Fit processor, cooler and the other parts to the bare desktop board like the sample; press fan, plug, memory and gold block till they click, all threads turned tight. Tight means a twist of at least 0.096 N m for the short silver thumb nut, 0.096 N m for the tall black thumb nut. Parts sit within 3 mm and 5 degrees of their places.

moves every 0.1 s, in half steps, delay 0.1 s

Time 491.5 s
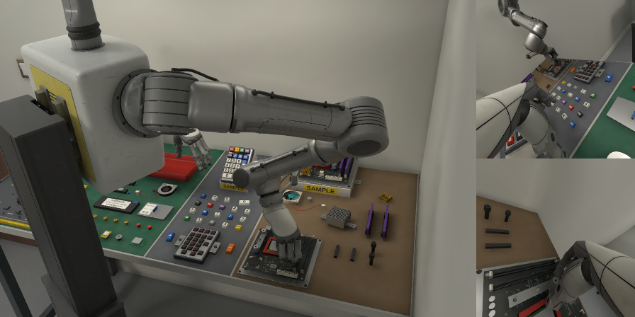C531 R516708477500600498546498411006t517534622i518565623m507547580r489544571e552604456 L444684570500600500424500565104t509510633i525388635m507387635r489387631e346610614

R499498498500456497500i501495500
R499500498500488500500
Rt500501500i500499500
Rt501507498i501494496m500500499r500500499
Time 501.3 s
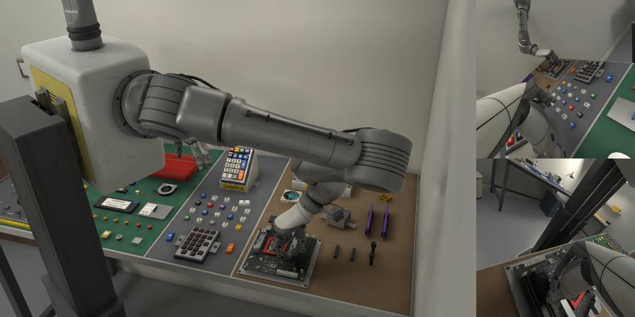C531 R517708478499600500400499491000t518540622i519563623m507548568r489547560e551602419 L444684569501600500424500565104t509510633i525388635m507387635r489387631e346610614

R500498497500594500500t504532482
R502498496500590500500t504532482e479480436
R502498496502588499500t504532482
R500498497502584499500t504531482
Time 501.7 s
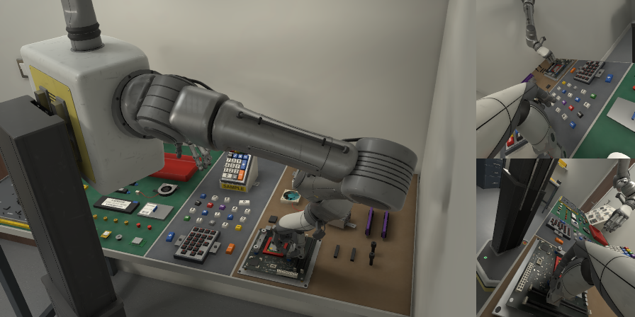C531 R517708478499600500422499562000t518541622i519563623m507549568r489547560e545598400 L444684569501600500424500565104t509510633i525388635m507387635r489387631e346610614

R499498498503580500500t503531482i507469478
R499498498503580500500t503531482e411574399
R497498500503580500500t504531482e395588403
R496498501503584500500t504531482
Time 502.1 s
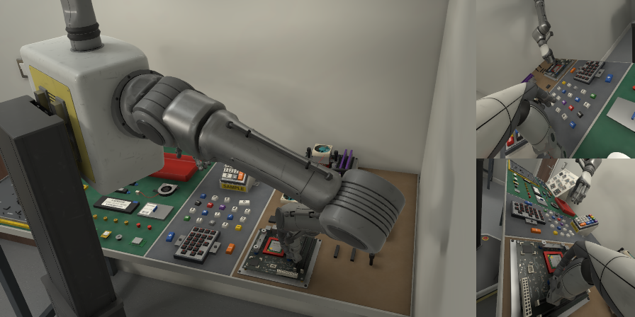C531 R517708477500600501461499592000t518541622i519563623m507549568r489547560e534606385 L444684569501600500424501565104t509510633i525388635m507387635r489387631e346610614

R497498500503588500500t504532482
R497498500502590499500t504532482
R497498500500590497500t504532482e338626474
R497498500500592497500t504532482
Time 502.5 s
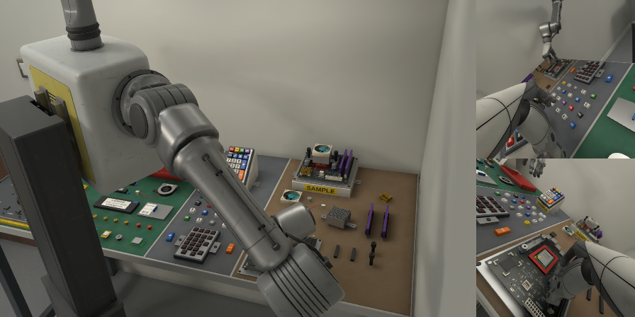C531 R517708477500600501519499598000t518540622i519563623m507549568r489547560e507628370 L444684569500600500424500565104t509510633i525388635m507387635r489387631e346609614

R499498498502590499500t504532482
R499496498502562499500t504532482
R499496498502528499500t503532482
Rt503532481
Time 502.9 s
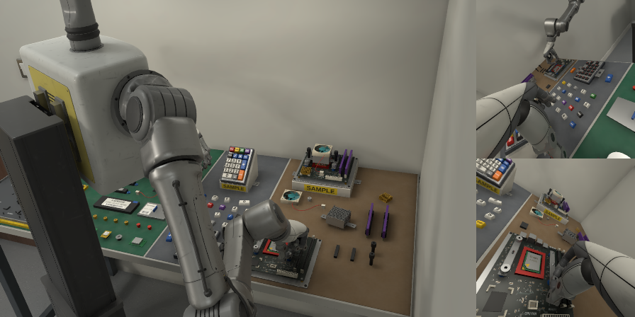C531 R517708477501600501569498572000t518540622i519563623m507549568r489547560e478650373 L443684570501600500424501565104t509510633i525388635m507387635r489387631e346610614

Rt503532482
R502498499502502499500t503532482
R500498500499528498500t503532482e462530525
R500498500499562498500t503532482
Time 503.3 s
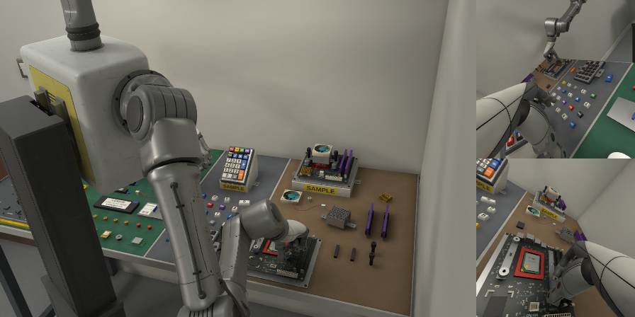C531 R517708477501600502572498570000t518540622i519563623m507549568r489547560e476651374 L444684570500600500424500565104t509510633i525388635m507387635r489387631e346610614

R500498500500584500500t503532481
R499498498502588499500t503532481i506470479e392576606
R499498498502562499500t503532481
R500498500500528500500t503532481
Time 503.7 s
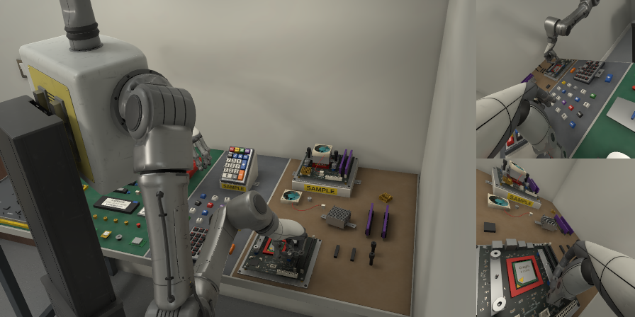C531 R517708477502600500598498521000t518540622i519563623m507549568r489547560e453667392 L443684570501600500424501565104t509510633i525388635m507387635r489387631e346610614

Rt503532481i506470479
Rt503532481
R500496500502502499500t503532481
R500498500502528499500t503532481
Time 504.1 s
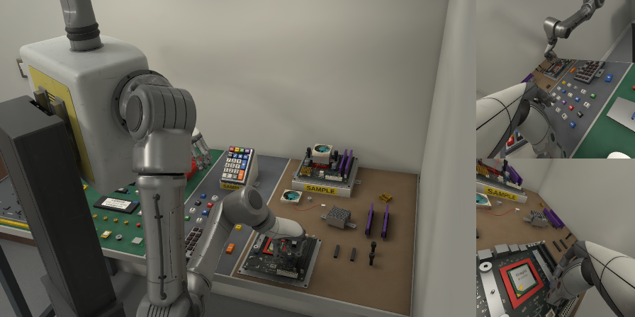C531 R517708477502600500599498515000t518540622i519562623m507549568r489547560e453667394 L444684570501600500424500565104t509510633i525388635m507387635r489387631e346610614

R500498500502562499500t503532481e451534590
R500498500500584500500t503532481e470538608
R500498500500588500500t503532481e482532612
R500498500500562500500t503532481
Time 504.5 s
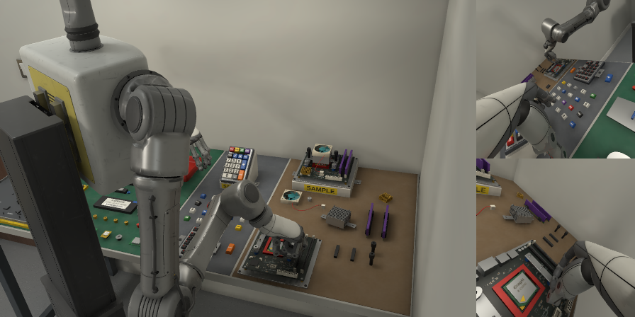C531 R516708477502600500596498472000t518540622i519563623m507549568r489547560e445674413 L443684570501600500424501565104t509510633i525388635m507387635r489387631e346610614

Rt503532481
Rt503532481
Rt503532481
Rt502528485i505474483
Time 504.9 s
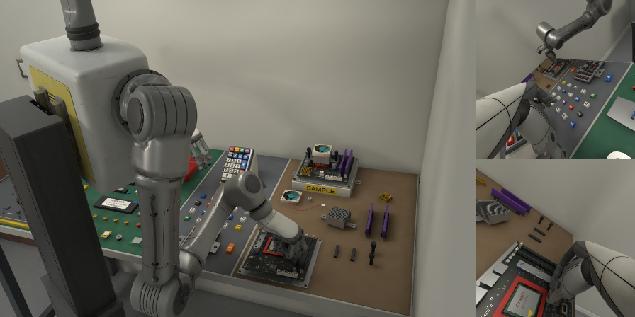C531 R516708477502600499589498454000t518540622i519563623m507549568r489547560e444675418 L444684570501600500424501565104t509510633i525388635m507387635r489387631e346610614

Rt501512495i502488494
Rt500499500i500499500
Ri500501500
R499498498
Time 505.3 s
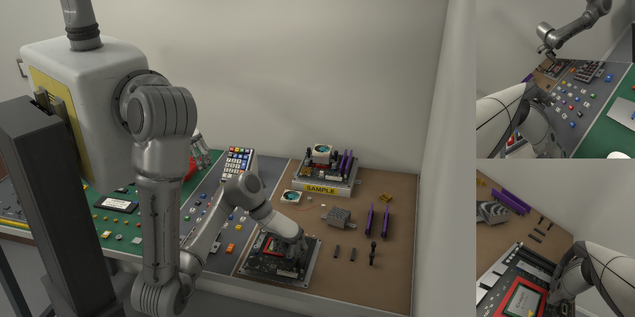C531 R516708477502600499589498454003t518538623i519564624m507549568r489547560e444675418 L444684570501600500424501565104t509510633i525388635m507387635r489387631e346610614

Rt500500499i500501499
Rt500499499i500502499
Rt499494500i499505500m500499502r500499502
Ri499505500m500499506r500498505
Rt499496500i499502500m500500506r500499506
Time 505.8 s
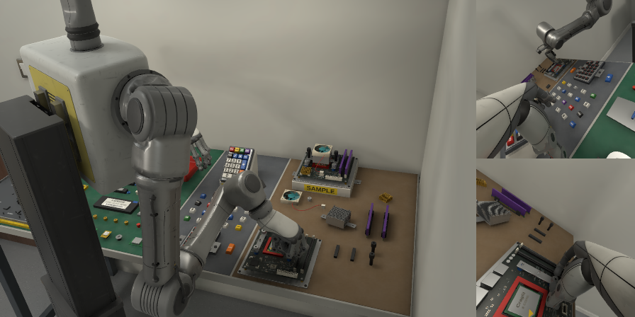C531 R516708477502600499589498454008t517534622i519568623m507548569r489546562e444675418 L444684570501600500424501565104t509510633i525388635m507387635r489387631e346610614

R500498497500498500500t500499500m500500507r500499506
R502498496500464500500m500500506r500499505
R502498496500422500500m500500502r500498504e547470381
R501500494500392500500m500500502
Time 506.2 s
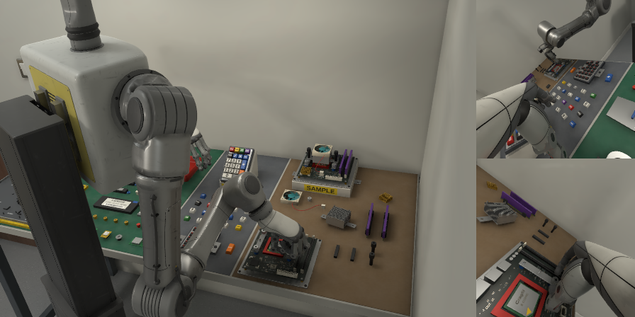C531 R517708478502600499597498478010t517532622i518569623m507548578r489544570e448672407 L443684570501600500424501565104t509510633i525388635m507387635r489387631e346610614

R501500494502384499500m500500502e603426336
R501500494503384500500
R500498497501384502500m500500502
R500498500501382502500e670370396
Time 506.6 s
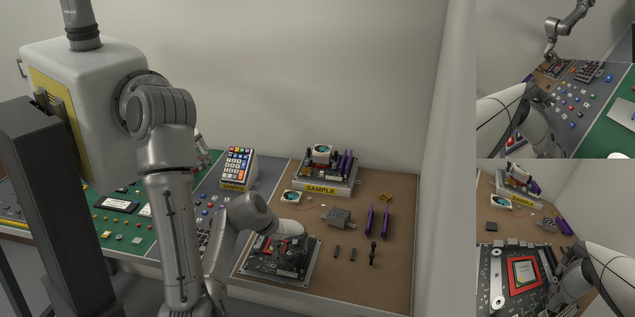C531 R517708477503600500589497546010t517532622i518569623m507547579r489543571e464661384 L444684569501600500424500565104t509510633i525388635m507387635r489387631e346610614

R500498500502382503500
R500498500502382503500
R502496499502384503500
R502496496502394503500e675354546
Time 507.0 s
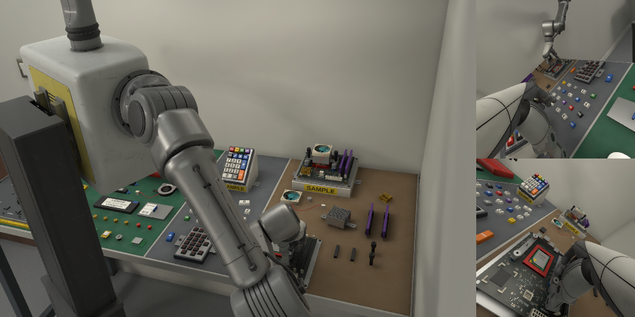C531 R517709478502600501526498597010t517532622i518569623m507547580r489543571e500634370 L444684569500600500424500565104t509510633i525388635m507387635r489387631e346610614

R505494496501404504500e648374568
R503496498500412503500e627394586
R502496499498416501500e609410596
R502496499498420501500e588432597
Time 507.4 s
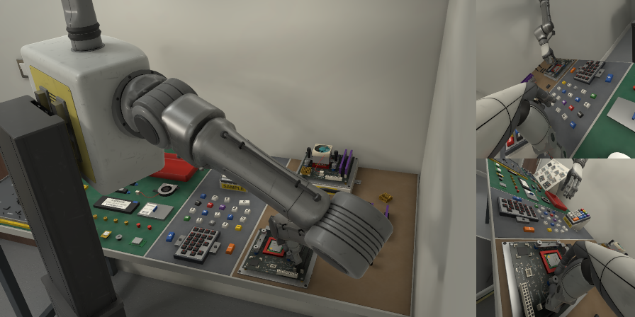C531 R517709478501600502460498592010t517532622i518569623m507547580r489543571e530610381 L444684569500600500424500565104t509510633i525388635m507387635r489387631e346610614

R500496500498414501500
R496494501500400503500
R495494504498388504500
R494494505498384504500i500499500
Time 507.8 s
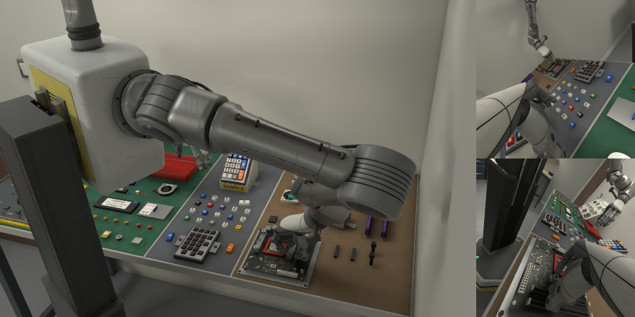C531 R518708477500600502413499550010t517532622i518570623m507547580r489543571e545600400 L444684569500600500424500565104t509510633i525388635m507387635r489387631e346610614

R495496504497384502500
R494496502497384500500
R496496501497396500500
R498498501497430500500
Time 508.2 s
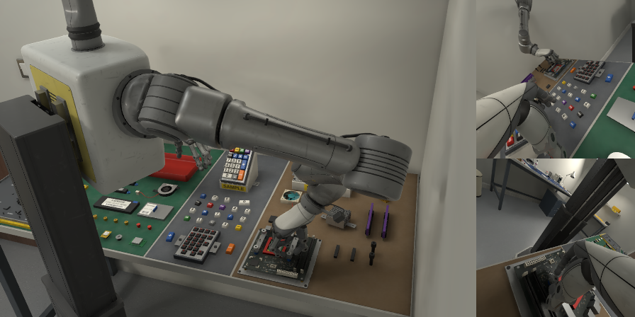C531 R517708478498600501404499472010t517532622i518569623m507547580r489543571e550605418 L444684570500600500424500565104t509510633i525388635m507387635r489387631e346610614

R500500500497466500500
R499500498497488500500
hold
hold
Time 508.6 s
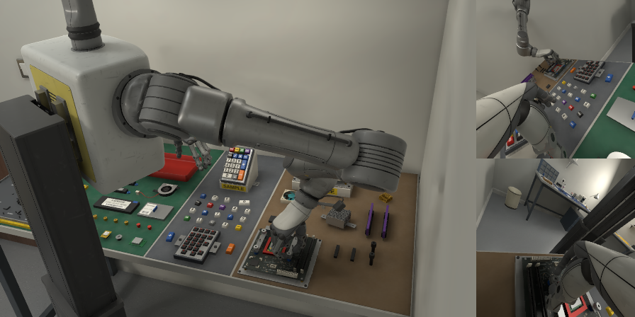C531 R517708478498600499413498451010t517532622i518569623m507547580r489543571e551607426 L444684570500600500424500565104t509510633i525388635m507387635r489387631e346610614

hold
R497498500
Rt500502500i500499500
R496498498t501505500i501496500
hold
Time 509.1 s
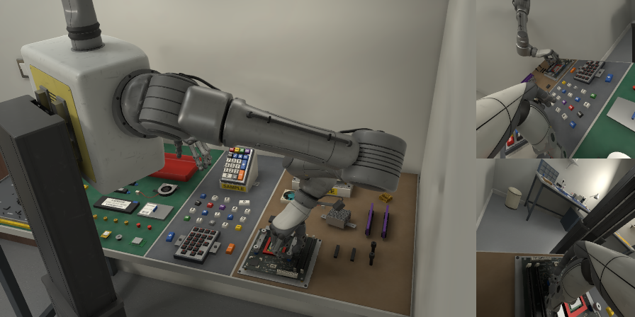C531 R517708478498600499413498451009t517533622i518569623m507547580r489543571e551607427 L444684570500600500424500565104t509510633i525388635m507387635r489387631e346610614

Rt501505500i500495500
Rt501505500i500496500
Rt500500501i500498500
Rt501512495i502489494m500500498r500501499
Rt503524488i505477486m500500496r500500497
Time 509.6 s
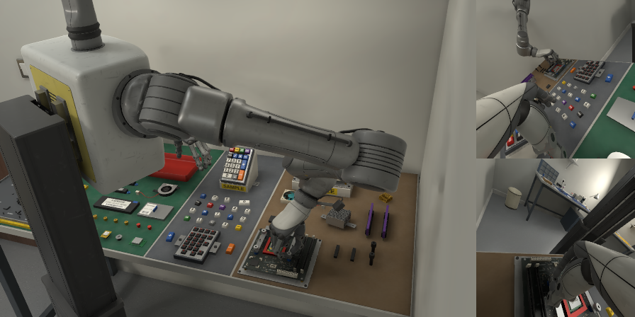C531 R517708478498600499413498451002t517538623i519564624m507547580r489543571e551607427 L444684570500600500424500565104t509510633i525388635m507387635r489387631e346610614

R499500498500506500500t504533481i507470478r500500497e502494503
R499498498500534500500t504532483i507472480m500500497r500500497
R500498497502566499500t504533482i506472480m500500497r500500497
R500500497502584499500t504533482m500500497r500500497
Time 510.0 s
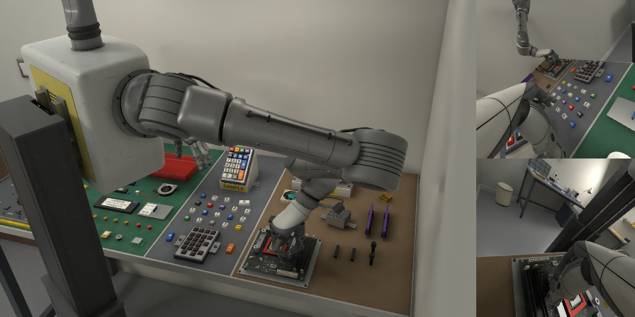C531 R517708478498600499406498465000t518539622i519562622m507547576r489544567e551606425 L444684570501600500424501565104t509510633i525388635m507387635r489387631e346610614

R500500497500590500500t504533481m500500497r500501497
R499500496501590502500t504532481i506471480m500500497r500501497e483482429
R499500496501590502500t504532481m500500497r500501497
R499500496500590500500t504532481m500500497
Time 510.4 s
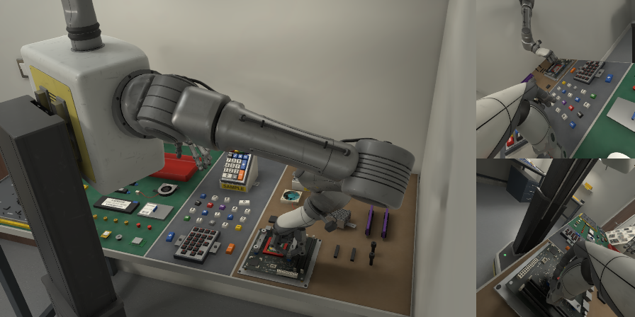C531 R517708478499600501406498533000t518540622i519562622m507547571r489545562e547602407 L444684569501600500424500565104t509510633i525388635m507387635r489387631e346610614

R501500494500590500500t504532481m500500497r500501498
R499502496500588500500t504532481m500501498
R499500496501582502500t504532481r500502499
R498500497503554500500t504532481m500501499
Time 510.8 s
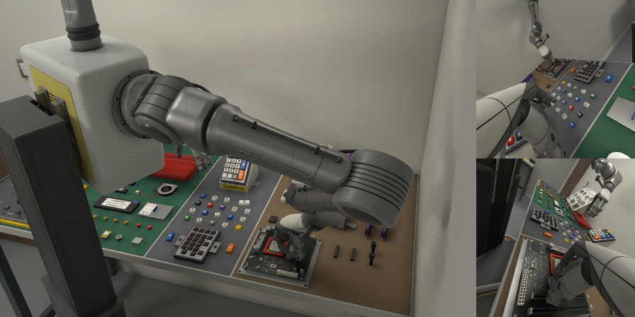C531 R517708478499600501437499577000t518540622i519562622m507548568r489546561e543600396 L443684570501600500424501565104t509510633i525388635m507387635r489387631e346610614

R496500498503524500500t504532481
R496500498t504532481
Rt504532481
R496500498500504500500t504532481
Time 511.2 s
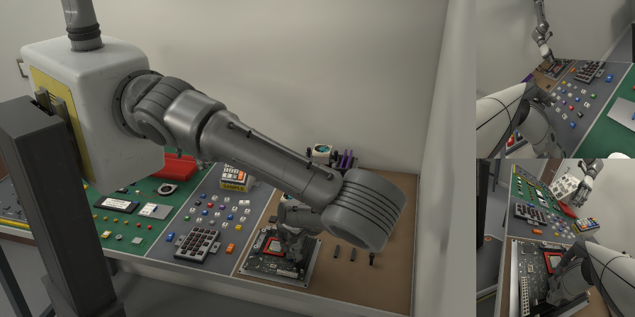C531 R517708478499600502451498587000t518540622i519562623m507549568r489547560e537604388 L444684570500600500424500565104t509510633i525388635m507387635r489387631e346610614

R496500498500528500500t504532481
R496500498500556500500t504532481e429562436
R493500498502576499500t504533481
R493500498502584499500t504533481
